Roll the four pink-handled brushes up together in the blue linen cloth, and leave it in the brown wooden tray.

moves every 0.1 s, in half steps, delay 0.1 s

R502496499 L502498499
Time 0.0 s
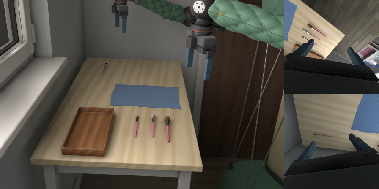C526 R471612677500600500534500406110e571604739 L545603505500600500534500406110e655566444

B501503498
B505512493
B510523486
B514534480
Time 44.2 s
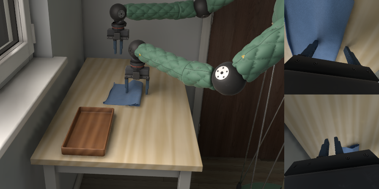C526 R468643672500600500600500493018e586586720 L495672610500600500600500490064e577610514

hold
L503498497500500500485
hold
hold
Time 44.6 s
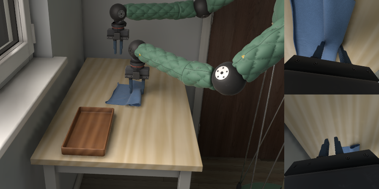C526 R468643672500600500600500493018e586586720 L495672610500600500600500490045e577610513

L502496499
L502496499500500500490
L502496499500500500490
hold
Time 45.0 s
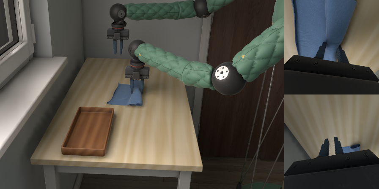C526 R468643672500600500600500493018e586586720 L495672610500600500600500490035e577610514

hold
L501496498501500502497
hold
L504494499500500500495
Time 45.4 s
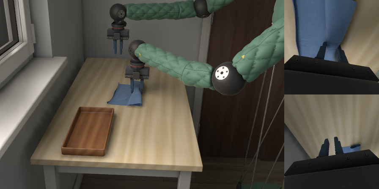C526 R468643672500600500600500493018e586586720 L494672610500600500600500490032e577610513

L504492499
L502492499502500499496
L501492498
L501492498500500500496
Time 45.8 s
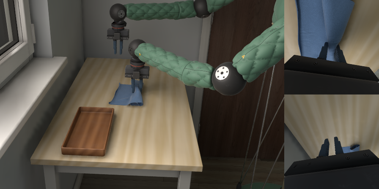C526 R468643672500600500600500493018e586586720 L495671610500600500600500490023e577610513

L502492499
hold
L504494499500500500496
hold
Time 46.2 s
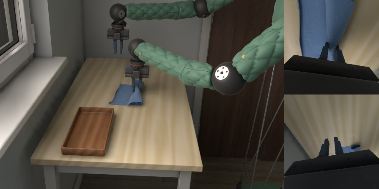C526 R468643672500600500600500493018e586586720 L495670610500600500600500490017e577610513

hold
L501496498501500502493
hold
L502496499500500500500
